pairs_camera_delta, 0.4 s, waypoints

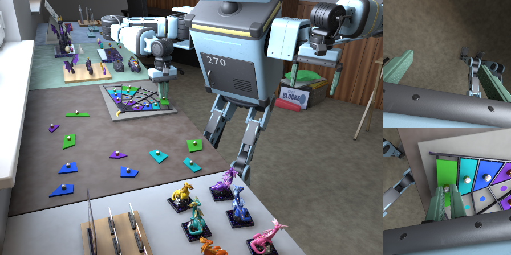R -122 -139 1398, -2 88 47, -89 20 -41, 11. L 375 -128 999, -3 89 46, -84 -28 48, 110. Base. Camera 1388, 3 -89 -46

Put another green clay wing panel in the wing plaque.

R: position x=-1 y=+18 z=+8 grip=-3 | L: position x=+0 y=+0 z=+0 | base forward=+0 left=+0 turn_left=+0.0
